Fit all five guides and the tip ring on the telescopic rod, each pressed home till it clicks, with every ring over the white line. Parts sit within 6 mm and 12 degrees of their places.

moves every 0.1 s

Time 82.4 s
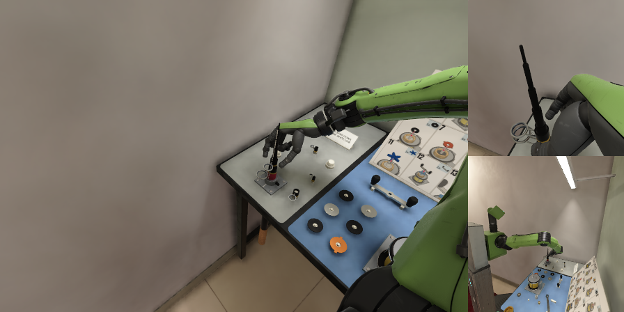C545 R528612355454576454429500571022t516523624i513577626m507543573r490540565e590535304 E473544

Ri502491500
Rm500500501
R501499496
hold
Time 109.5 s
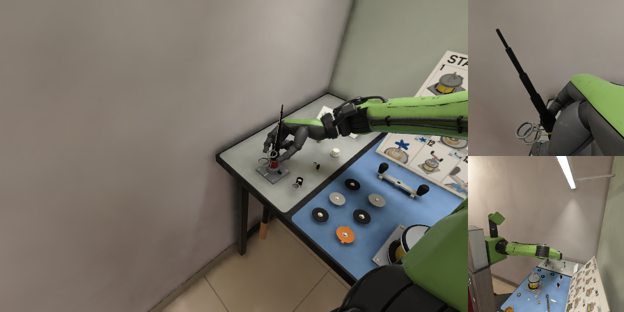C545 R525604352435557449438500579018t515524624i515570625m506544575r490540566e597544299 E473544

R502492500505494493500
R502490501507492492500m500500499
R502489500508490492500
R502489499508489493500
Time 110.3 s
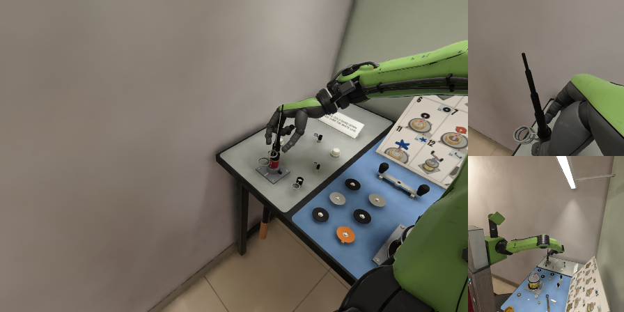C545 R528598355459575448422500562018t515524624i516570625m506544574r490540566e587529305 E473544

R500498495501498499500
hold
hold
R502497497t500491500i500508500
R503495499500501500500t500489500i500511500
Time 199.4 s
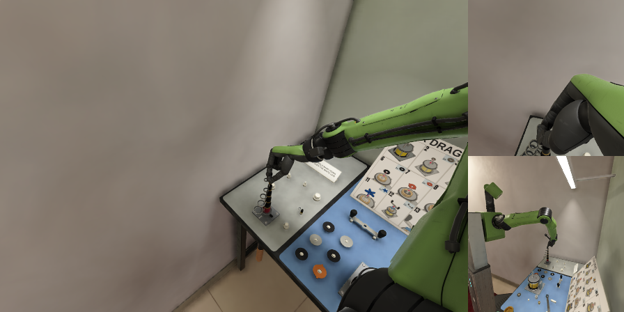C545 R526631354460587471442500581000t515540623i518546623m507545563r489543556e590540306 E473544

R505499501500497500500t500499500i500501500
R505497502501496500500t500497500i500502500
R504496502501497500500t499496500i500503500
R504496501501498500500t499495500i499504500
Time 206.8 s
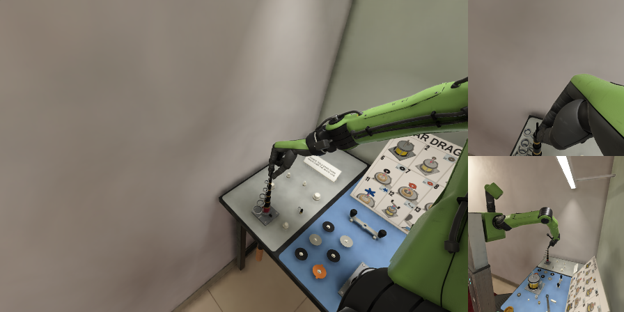C545 R528628356461587469437500577000t514542624i517552626m507544568r490541561e588538306 E473544

Rt502509496i502491496m500500498r500501498
Rt502511496i502489496m500500497r500501497
Rt502512496i502488495m500500497
R499499495t502512496i502487495m500500497r500501498
R499501495m500501498r500501498
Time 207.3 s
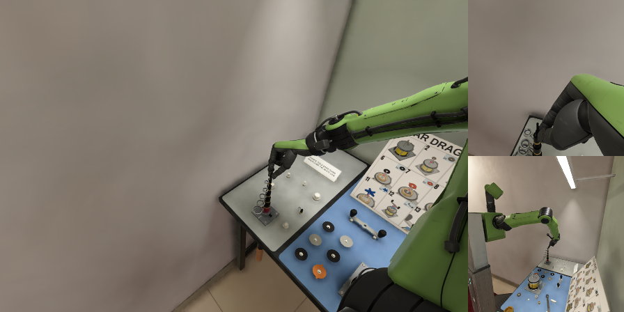C545 R528628356462587469437500577000t514543624i517552626m507544565r490542558e588538305 E473544

R499504495m500501498e506513496
R499504495
hold
Rt503509497i502490496
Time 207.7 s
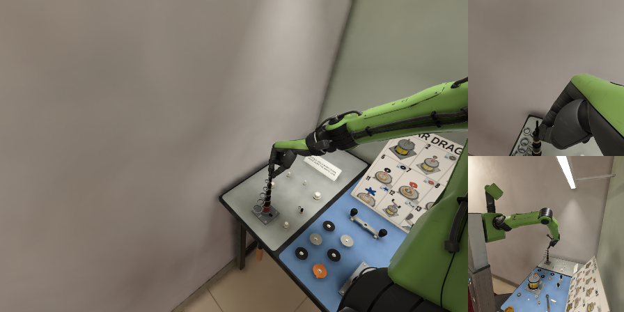C545 R528629356462587469437500578000t512545623i517550625m507545563r490543556e589538305 E473544

Rt503504499i501494498m500500501r500500501
Rm500499502r500499502
Rm500499503r500499503
Rm500499503
R499501493
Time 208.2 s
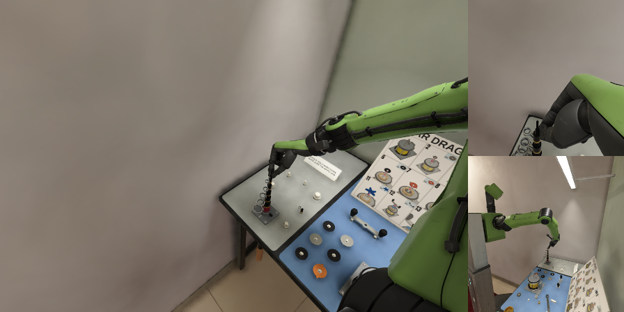C545 R528629356462587469437500578000t512546623i517551625m507544566r490542559e589538305 E473544

R499501493500499500500
Rm500500501
R499501493r500499501
hold
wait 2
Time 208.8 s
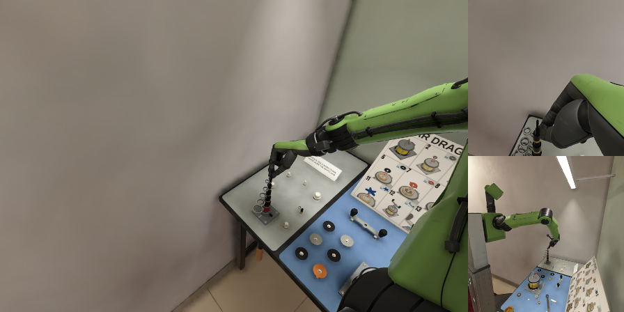C545 R528629356462587469437499577000t512546623i517551625m507544567r490541560e589538305 E473544

R499503493
R499504493
hold
hold
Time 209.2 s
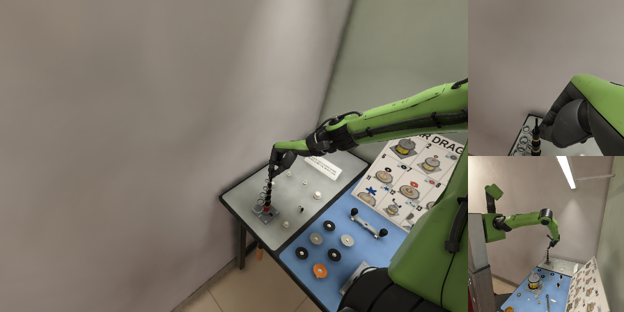C545 R528629356462587469437499577000t513547623i517552626m507544568r490541560e589538305 E473544

Rt503503499i501491497
Rt503504498i501490496m500500499r500501499
Rt503505498i502489496m500501498r500501498
R499499493t503504499
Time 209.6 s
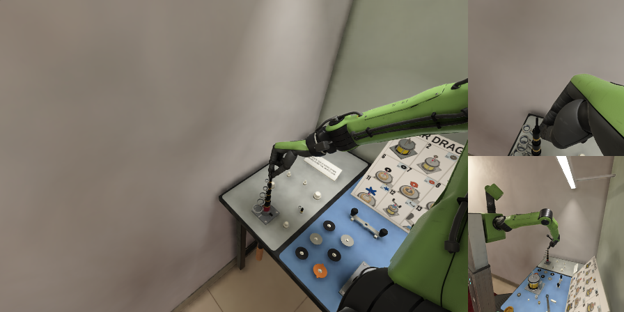C545 R528629356462587469437499577000t513548622i517552626m507544566r490542559e589539305 E473544

R500497495499499500500t503497501i501497498m500500502r500499501
R502495496499498500500t503486502i499507499m500500506r500499505
R502494496499497500500t503481502i498516501m500499508r500498507
R502493497500497500500t502484501i498512500
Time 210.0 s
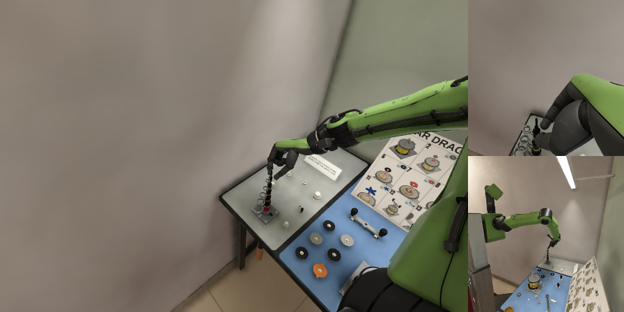C545 R529628356462587467435500576000t515537624i516559625m507544572r490541563e588538306 E473544

R501492498500497500500m500500502
R501492498500497500500m500500501
R501493497500497500500
R500494496500497500500
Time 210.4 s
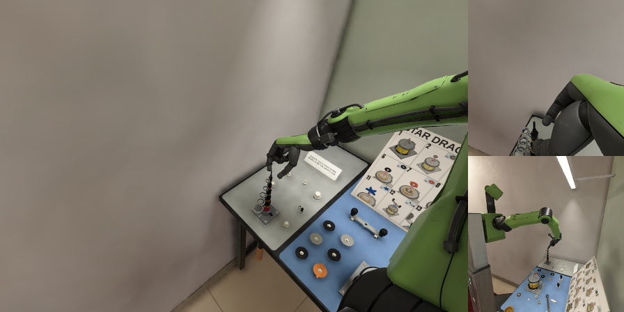C545 R529626357464587465431500573012t515528624i515566625m507544575r490540566e587537306 E473544

R500495496
hold
hold
R499499494
R495499491500498500500
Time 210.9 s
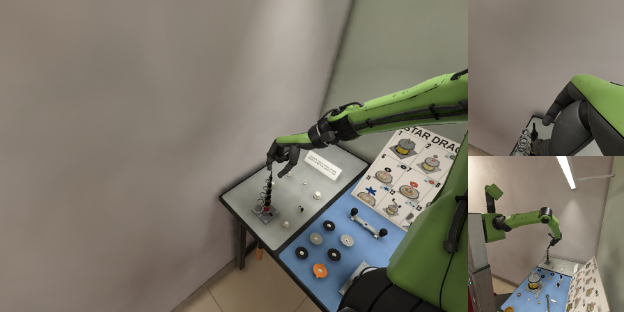C545 R529625356464587465430500572012t515528624i515566625m507544575r490540566e587536306 E473544

R492498488500497500500
R491498486500496500500
R492499486500494500500
R497500487500492500500
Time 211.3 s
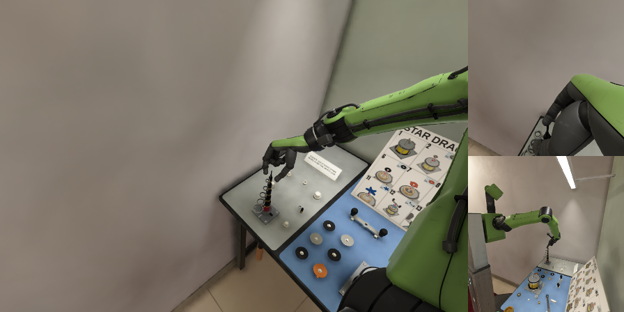C545 R526625352466587463426500567012t515528624i515566625m507544575r490540566e586535307 E473544

R502500488500491500500
R504499490500492500500
R503499491500494500500
R502499493
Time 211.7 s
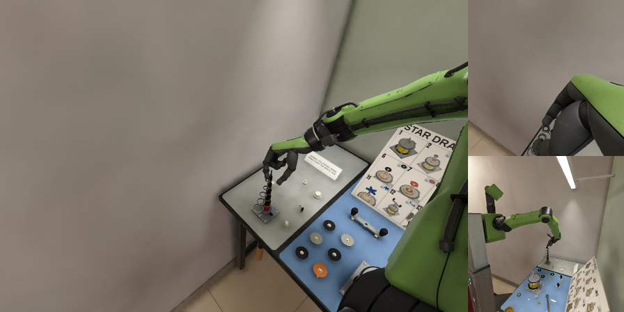C545 R527625349470586459419500559012t515528624i515566625m507544575r490540566e585535308 E473544

hold
hold
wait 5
R500499496
R500501496500502500500
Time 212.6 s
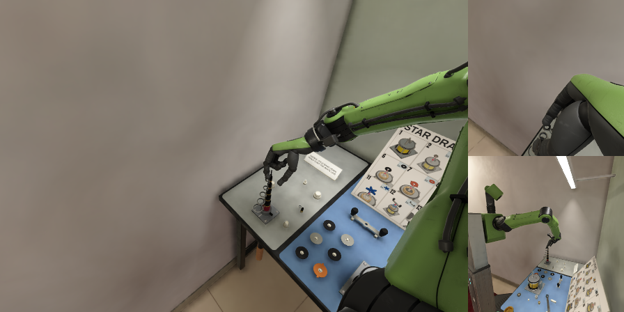C545 R528625349471586459419500558012t515528624i515566625m507544575r490540566e585535308 E473544

R500502496
R500501496500502500500
R500500497
hold
hold
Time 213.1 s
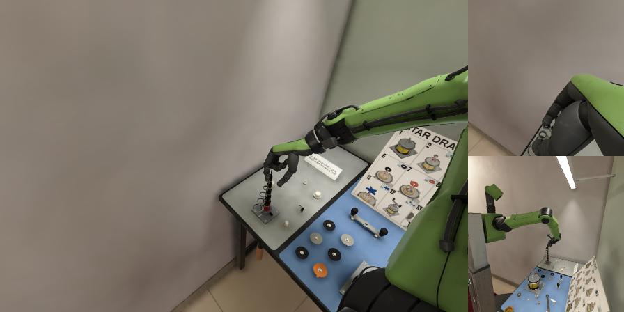C545 R528626349469586460420500560012t515528624i515566625m507544575r490540566e586536307 E473544

hold
R500501496
R500504496
R499504497
hold
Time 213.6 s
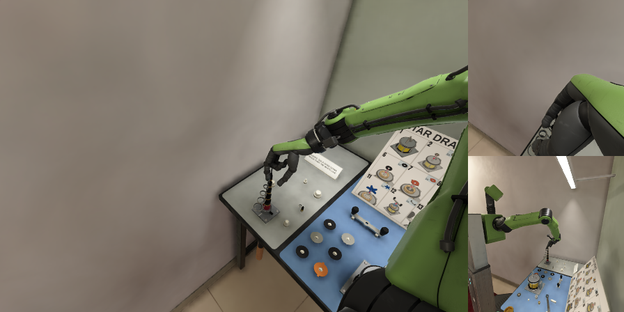C545 R528625350469586460420499560011t515528624i516564625m507544575r490540566e586536308 E473544

R500502496e506508498
R501502496500500499500i499504501e506506498
hold
R500502496i499504501
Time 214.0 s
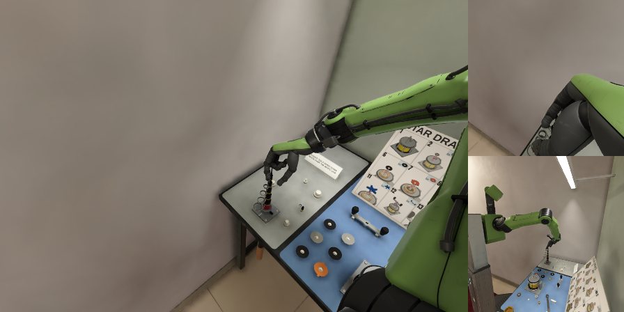C545 R528626350469586460420499560011t515528624i516564625m507544575r490540566e586536308 E473544

R500502496500501499500i499505501
R499502497i498505501
R499502497500502499500
R499502497i498506501
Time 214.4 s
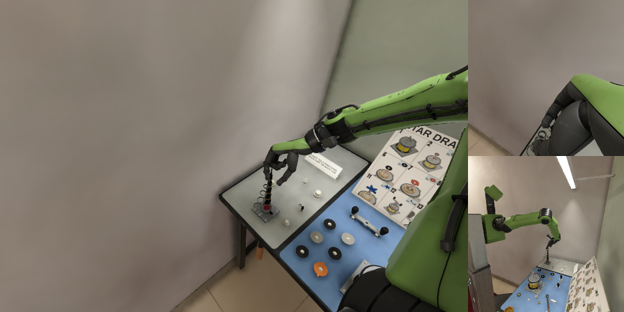C545 R527625350469587461421499561011t515528624i516564625m507544575r490540566e586536308 E473544

R499502497500502499500
Ri498507501
Ri498508502
hold
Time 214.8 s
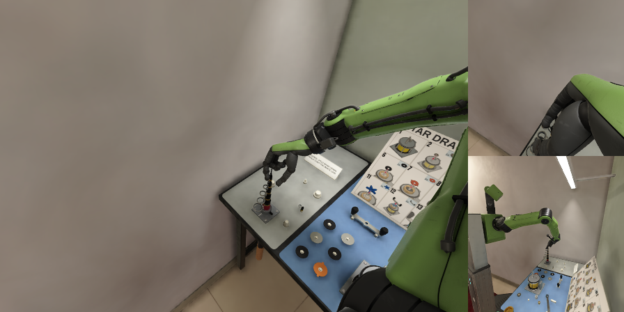C545 R527626350468587461422499562011t515528624i515564625m507544575r490540566e586536308 E473544

hold
Ri498509501
Ri498509501
hold
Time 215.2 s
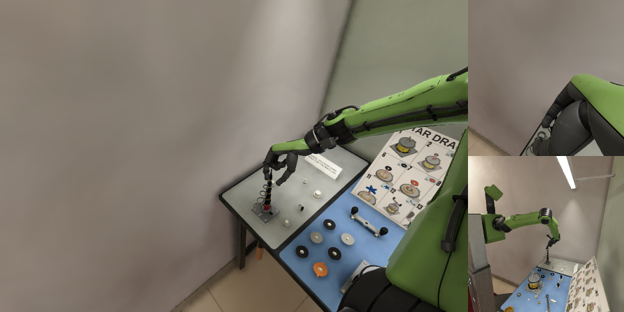C545 R527626350468587462422499562011t515528624i515565625m507544575r490540566e586536308 E473544

hold
R500503497499501499500i498510501
R499504497
R499505497499502499500
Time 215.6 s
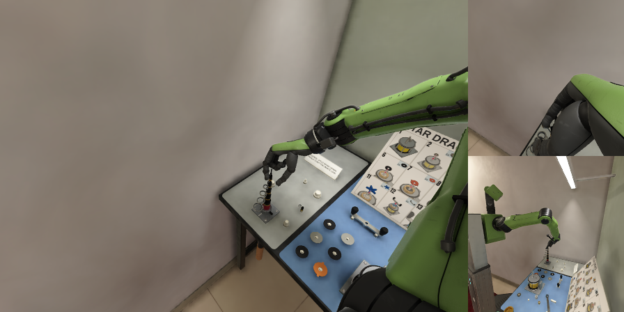C545 R527626350468587462422499563011t515528624i515565625m507544575r490540566e586536308 E473544

Ri498510502
R500505496500502499500i497511502
Ri497512502
hold
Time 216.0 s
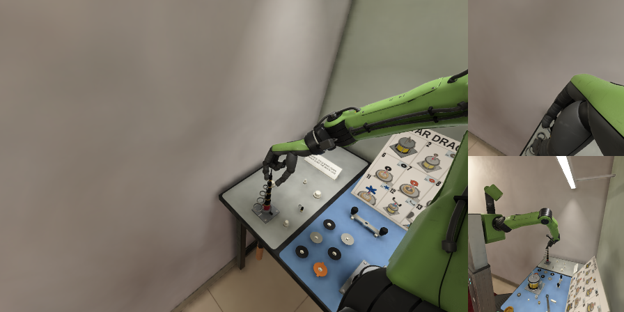C545 R527626351467587463424499565011t515528624i515564625m507544575r490540566e587537307 E473544

R500505497499500499500i497512502
Ri497513502
hold
Ri497513502
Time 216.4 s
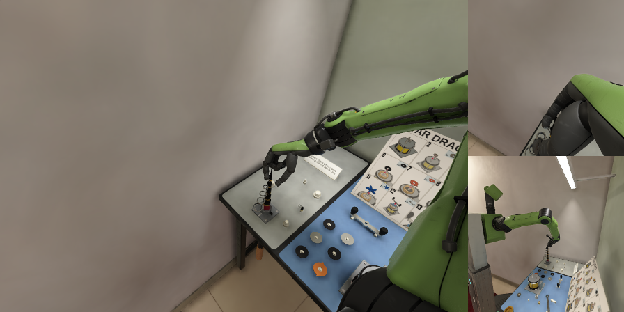C545 R527626351467587463424499565012t515528624i515565625m507544575r490540566e587537307 E473544

Ri497513502
R500506496499499499500
R501506495499498499500i497514502
hold
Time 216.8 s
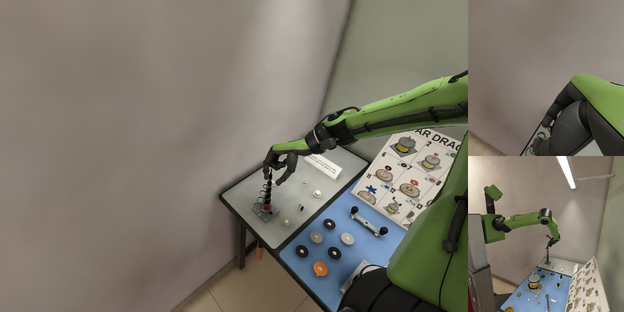C545 R527626351467586462423498564012t515528624i515566626m507544575r490540566e587537308 E473544

hold
Ri497513501
hold
hold
R500508495
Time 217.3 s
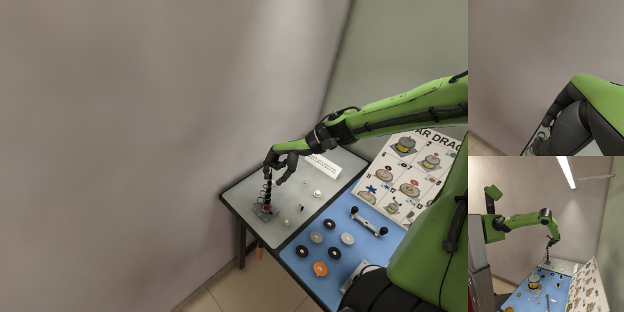C545 R527626351467586462423498563012t515528624i515566626m507544575r490540566e587537307 E473544

R500509495499501498500
hold
hold
Ri496512501
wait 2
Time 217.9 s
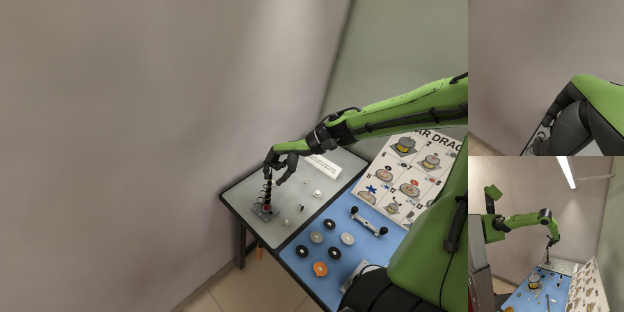C545 R527626351466586463423498564012t515528624i515566626m507544575r490540566e588537307 E473544

R500510494
R501512494i496513501
hold
hold
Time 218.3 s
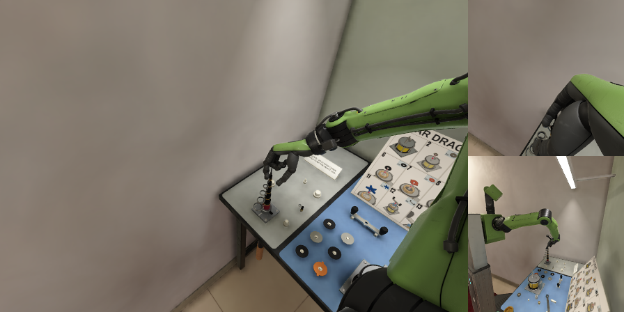C544 R527626351466587463423497564012t515528624i515567625m507544575r490540566e588538308 E473544

hold
R501511494
R502511493498498497500
hold
Ri496511501
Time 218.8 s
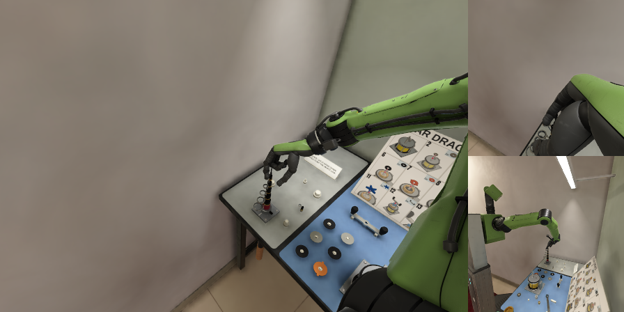C545 R528626351467587463422497563013t515528624i515568625m507544575r490540566e588537308 E473544

Ri496510501
hold
hold
R502511495498501497500i496509502
R503511496
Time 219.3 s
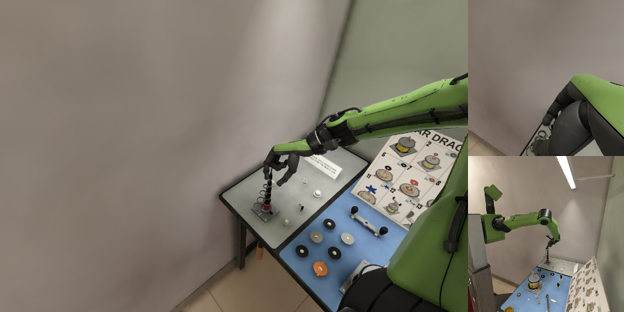C545 R528626351467587463422497563013t515528624i515568625m507544575r490540566e588538308 E473544

R503511497498501497500i496508502
hold
Ri495507501
R502512496498501497500
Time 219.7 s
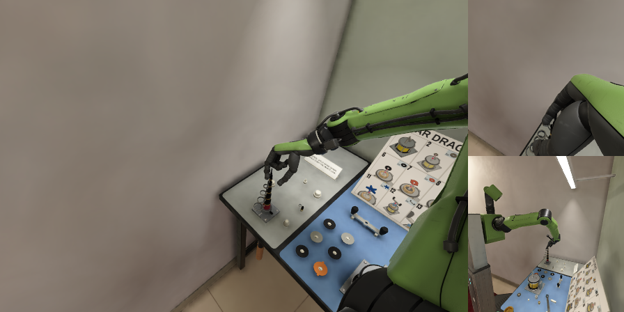C544 R528626351466586463422497563013t515528624i515568626m507543575r490540566e588538308 E473544

Ri495506500
hold
Ri495505500
R503512497
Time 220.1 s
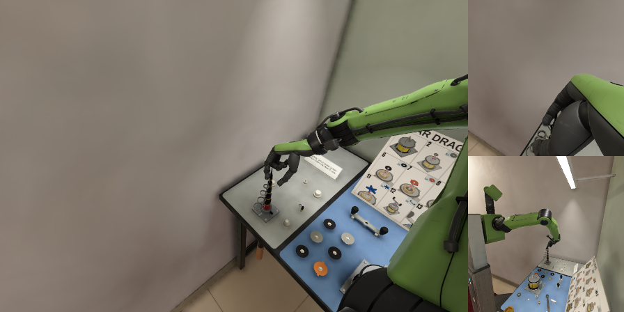C544 R528626351466586463422497563013t515528624i515568626m507544575r490540566e588538307 E473544

R504512498i495505500
R505512498i495504500
hold
Ri495503500
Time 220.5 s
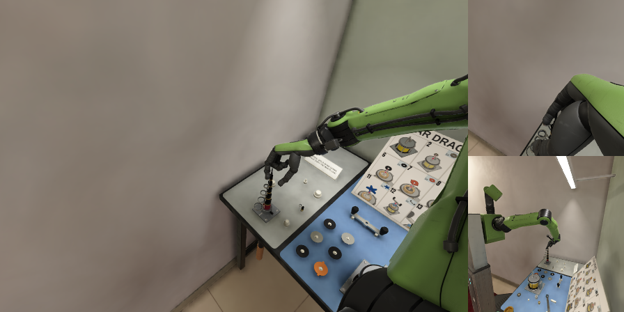C544 R529626351466586462422497563014t515528624i515569626m507544575r490540566e589538308 E473544

Ri495502500
hold
Ri496501500
R504511499i496500500
R503508498498500497500i496499500
R502506498498498497500
R501503498499497497500i496498500
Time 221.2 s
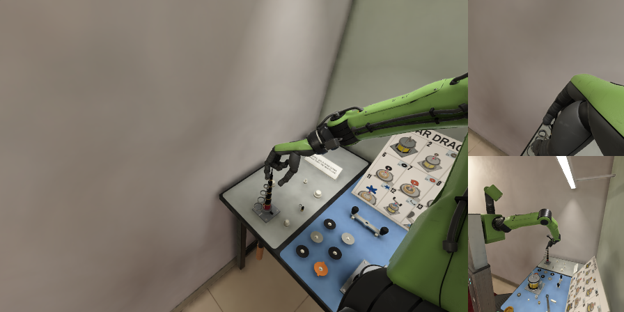C545 R529626350467586461421498561014t515528624i514569626m507543575r490540566e588537307 E473544

R500499497499497497500
R499496497499496498500i497498500
R498493497500496498500i497497499
R496491498500499499500i498497499
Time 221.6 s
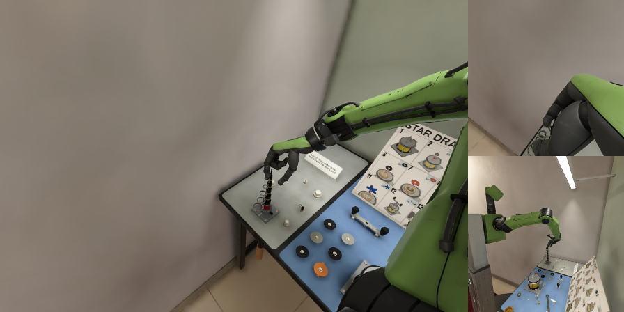C545 R528624349471587459418499557013t515528624i514568626m507543575r490540566e585535308 E473544

R496492500500503500500i500499499
R497495503500507500500
R499498506500509500500
R502500506500509500500
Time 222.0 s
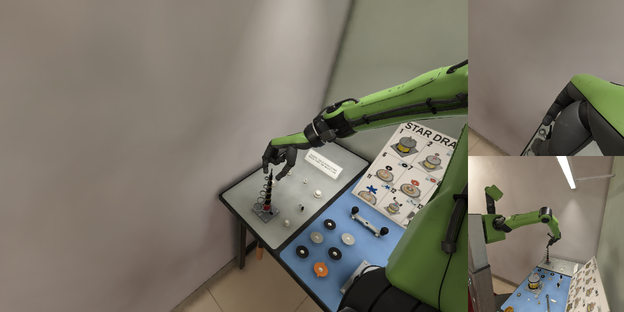C545 R526622352468587461423500563012t515528624i515566625m507543575r490540566e585534307 E473544

R505500505500506500500
R504500502500503499500
hold
R500499496
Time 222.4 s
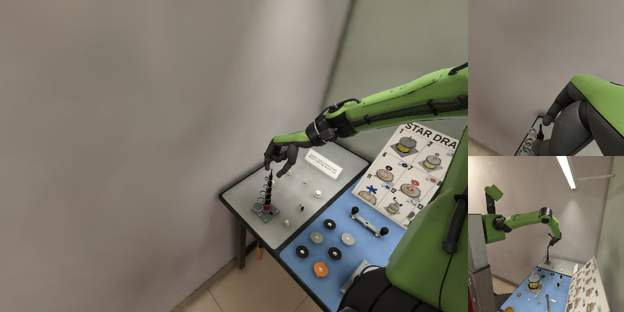C545 R528623355466587463426500568012t515528624i515566625m507544575r490540566e586535307 E473544

hold
Rt499498500i500502500
hold
R500499496500501500500t500498500
R503499499
R506497502500502500500
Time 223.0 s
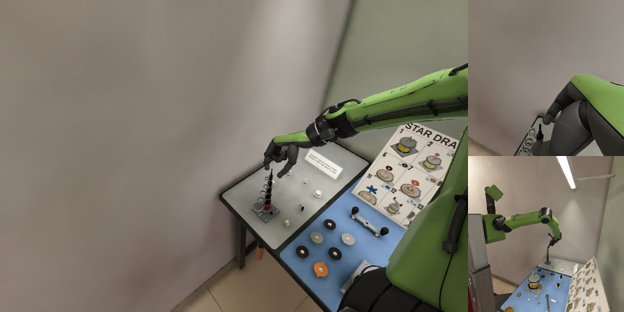C545 R528623355466586463427500568015t515526624i515568625m507544575r490540566e586535307 E473544

R512496506500504500500
R517499508500506501500
R525513501499508502500
R531528492498511503500
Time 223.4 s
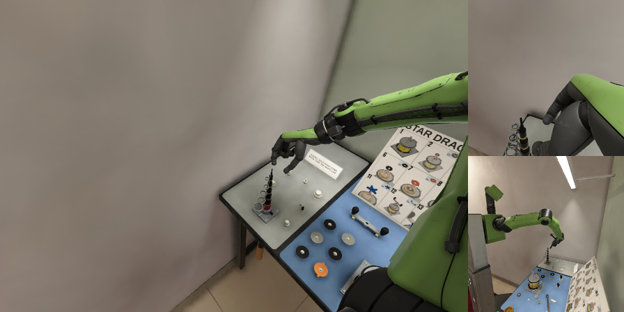C545 R535625360462586465433500574016t515525624i515568625m507544575r490540566e589538305 E473544

R535537486497514503500
R536539483498515502500
R535539482499516501500
R533538481499517500500
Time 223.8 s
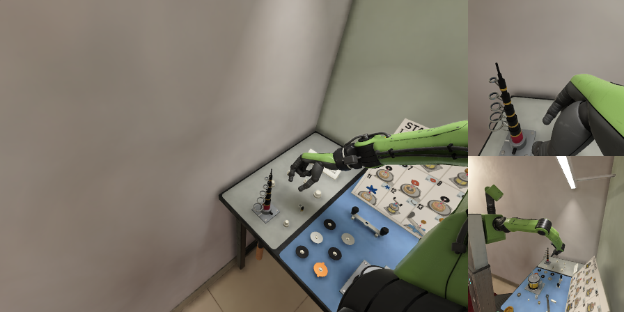C545 R549643357451583472450500587016t515525624i515568625m507544575r490540566e599554297 E473544

R531535481500517498500
R529530483501517497500
R521521485501513498500
R513511487501509499500
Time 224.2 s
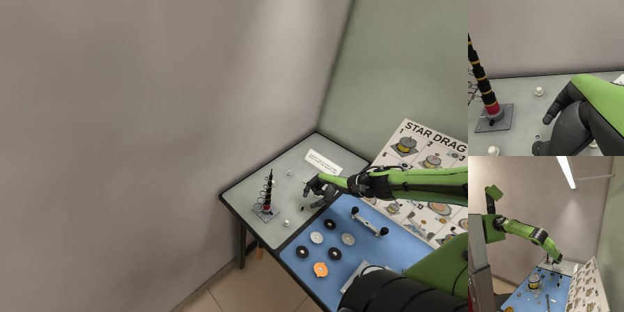C545 R561658353448584484471500596016t515525624i515568625m507544575r490540566e605566287 E473544

R506502490
hold
R499493493500500499500
hold
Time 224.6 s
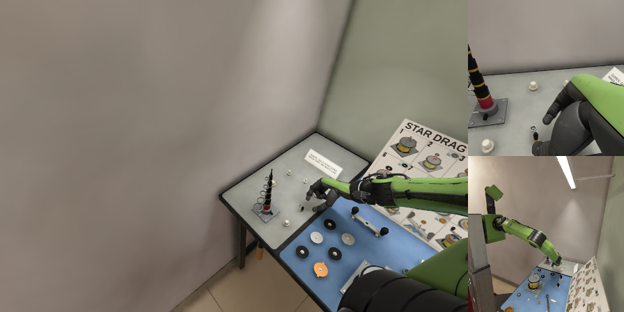C545 R563660352448584486475500597016t515525624i515568625m507544575r490540566e606568284 E473544

R499493493
R500497493e501506498
R500500493e501510497
R500501493e501511497
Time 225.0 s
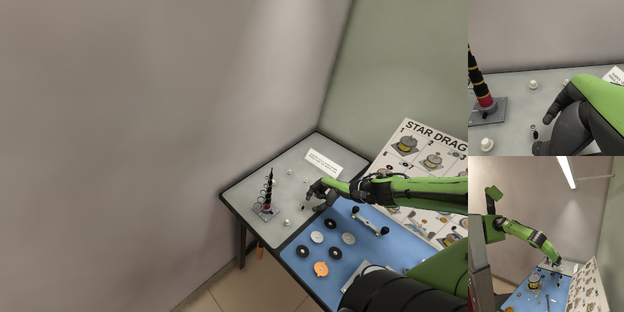C545 R563660352448584486475500597016t515525624i515568625m507544575r490540566e606567285 E473544

hold
R499494493
hold
hold
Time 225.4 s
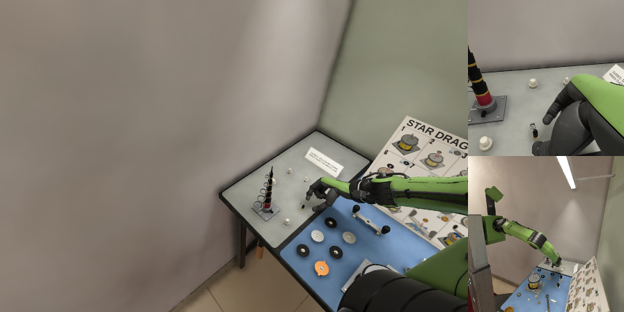C545 R563660352448584486475500597016t515525624i515568625m507544575r490540566e606567285 E473544

hold
R499496493500503500500
R498498493500505500500
R496501493500509500500
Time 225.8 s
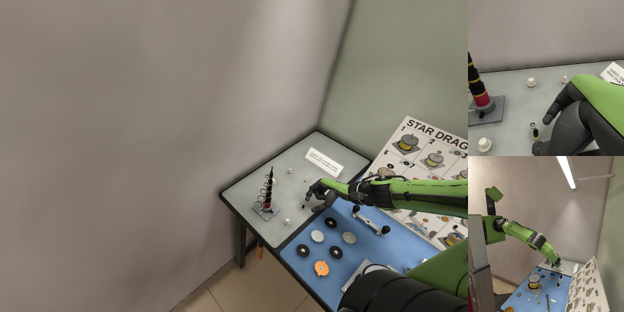C545 R562661352447584488478500598016t515525624i515568625m507544575r490540566e606568284 E473544

R496503493500512500500
R495505493500514500500
R495505494500515500500
R496504494500514500500
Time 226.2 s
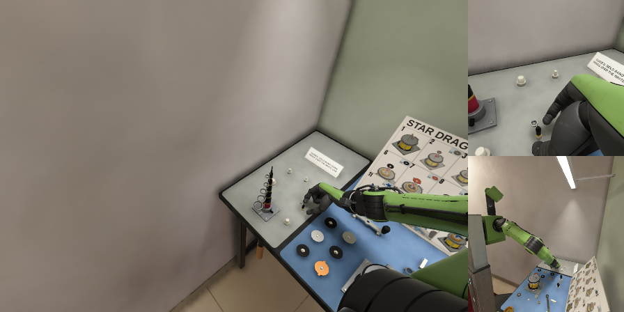C545 R560666352446584500500500600016t515525624i515568625m507544575r490540566e607574279 E473544

R497503495500512500500
R498501495501510500500
R498500495501508500500
hold
